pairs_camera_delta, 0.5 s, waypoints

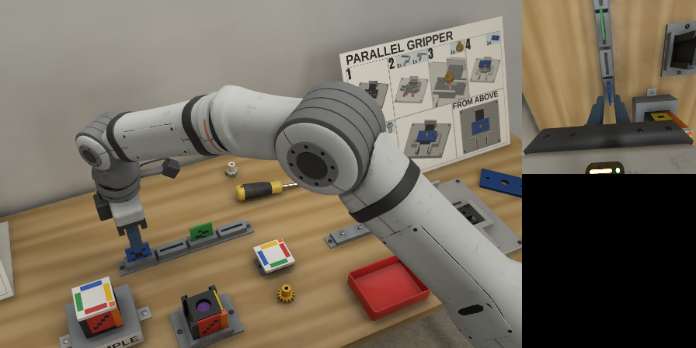R -229 113 897, 0 72 69, 40 63 -66, 18. Camera 1584, 0 -72 -69

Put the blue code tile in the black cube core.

position x=+0 y=+17 z=+16 rotation rx=+0.0 ry=+0.3 rz=+0.3
